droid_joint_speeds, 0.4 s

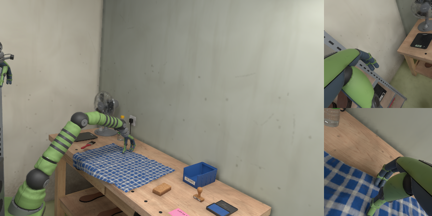R joints 23 20 -28 77 -8 37 7, 524 -770 17, -4 5 -100, 62 -79 -6, 55, tips 15 5 146, 23 75 143, 6 75 144. L joints -89 28 -60 34 -12 109 24, 361 20 508, 0 0 -100, -100 0 0, 118, tips 15 27 141, 23 -110 144, 6 -110 144. Torso joints 216. Camera -1447 -578 816, 95 -21 -21, -19 -98 10

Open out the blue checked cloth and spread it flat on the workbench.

[0.18, 0.24, 0.02, -0.43, 0.14, 0.18, 0.00, 0.52, 0.000, 0.000, 0.000, 0.002, 0.003, 0.001, 0.003, 0.002, -0.001, 0.01, 0.00, 0.00, -0.01, 0.00, 0.00, 0.00, 0.00, 0.000, 0.000, 0.000, 0.000, 0.000, 0.000, 0.000, 0.000, 0.000, 0.000]
